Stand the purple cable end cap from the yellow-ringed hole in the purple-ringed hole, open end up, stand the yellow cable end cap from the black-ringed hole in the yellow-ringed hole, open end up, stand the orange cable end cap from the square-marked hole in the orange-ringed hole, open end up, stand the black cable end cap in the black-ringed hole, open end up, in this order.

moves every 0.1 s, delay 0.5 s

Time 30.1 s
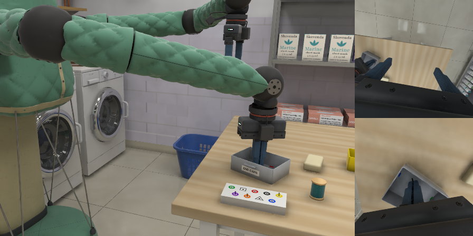C516 R553586441500600500600500508002e430501420 L545529512500600500542500591110e514490634

R499499500500500500510
R499498500500500500509
hold
hold
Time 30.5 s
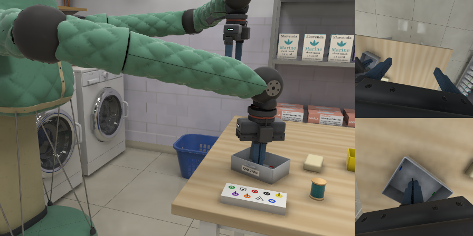C516 R552586438500600500600500508002e429501418 L545529512500600500542500591110e514490634

hold
hold
hold
R498498501
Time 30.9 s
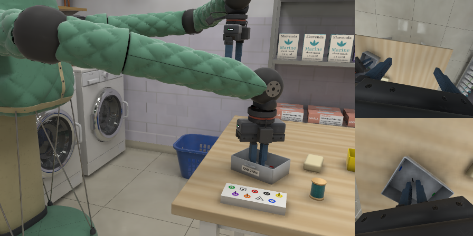C516 R552586438500600500600500508012e429502418 L545529512500600500542500591110e514491634

R498498506
R498498510
R498498512
R498498511
R498500507
R498501502
R499500500
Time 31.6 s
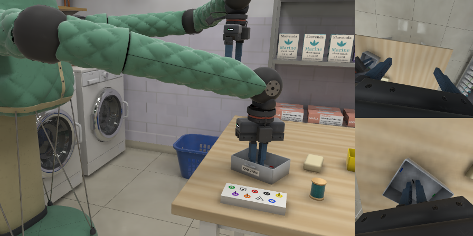C516 R552586439500600500600500508011e429501418 L545529512500600500542500591110e514491634

hold
hold
hold
hold
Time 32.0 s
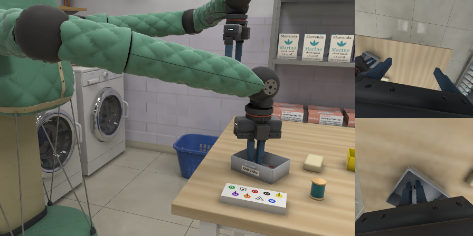C516 R551587443500600500600500508011e429501419 L545529512500600500542500591110e514491634

hold
R499498500500500500495
hold
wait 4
R498499500500500500497
